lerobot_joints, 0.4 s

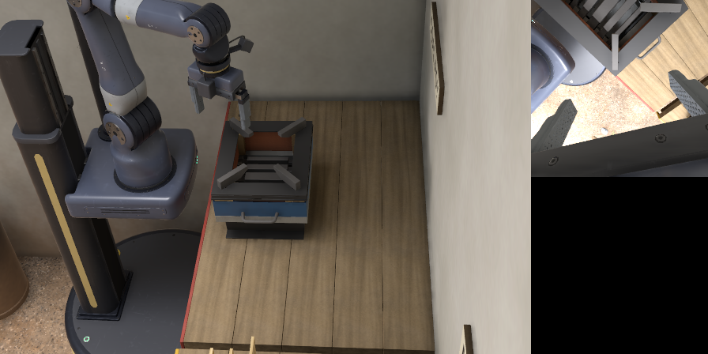R joints 31 0 84 0 96 -94, 323 -157 375, 1 -1 -100, 89 -45 1, 110. Torso joints 410. Base. Camera 641 -1453 1465, -13 71 -69, 99 10 -8
{"j1.pos": 30.9, "j2.pos": -0.4, "j3.pos": 83.6, "j4.pos": 0.0, "j5.pos": 96.2, "j6.pos": -94.0, "grip.pos": 100, "t1.pos": 409.7, "forward.pos": 0.0, "left.pos": 0.0, "turn_left.pos": 0.0}

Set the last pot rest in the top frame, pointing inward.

{"j1.pos": 31.4, "j2.pos": -0.6, "j3.pos": 83.0, "j4.pos": 0.0, "j5.pos": 97.5, "j6.pos": -92.4, "grip.pos": 100, "t1.pos": 409.7, "forward.pos": 0.0, "left.pos": -0.2, "turn_left.pos": 0.0}
